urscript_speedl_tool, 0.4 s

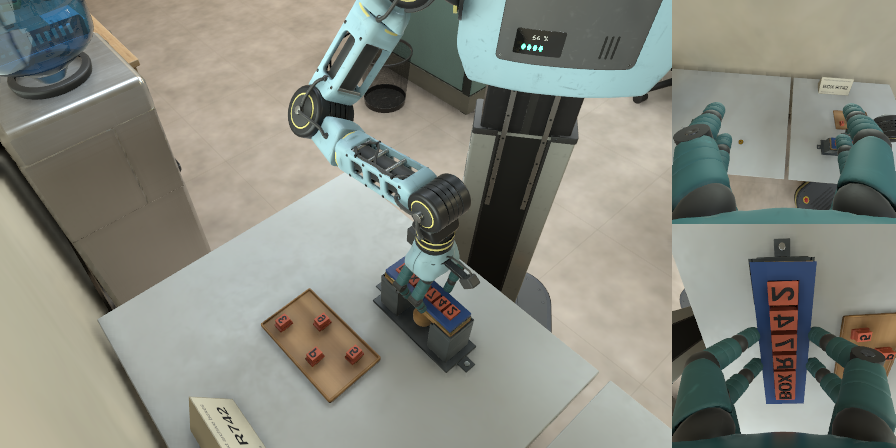R 118 764 506, 0 100 0, -79 0 -61, 45, tips 19 -30 130, 19 31 131, -19 31 131, -19 -30 131. L 385 328 329, -59 61 -53, -68 -1 74, 112, tips 19 66 131, 19 -66 131, -19 -66 131, -19 66 131. Base. Camera 882, -4 75 66, 100 6 0

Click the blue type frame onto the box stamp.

speedl(in_tool([0.000, 0.000, 0.000, 0.00, 0.00, 0.00]), a=5) # right
rq_move(90) # right
set_thumb([0.000, -0.051, 0.003]) # right
set_index([0.000, 0.058, 0.003]) # right
set_middle([0.000, 0.055, 0.003]) # right
set_ring([0.000, -0.056, 0.003]) # right
speedl(in_tool([0.000, 0.000, 0.000, 0.00, 0.00, 0.00]), a=5) # left
rq_move(0) # left
set_thumb([0.000, 0.000, 0.000]) # left
set_index([0.000, 0.000, 0.000]) # left
set_middle([0.000, 0.000, 0.000]) # left
set_ring([0.000, 0.000, 0.000]) # left
set_base([0.000, 0.000, 0.000])
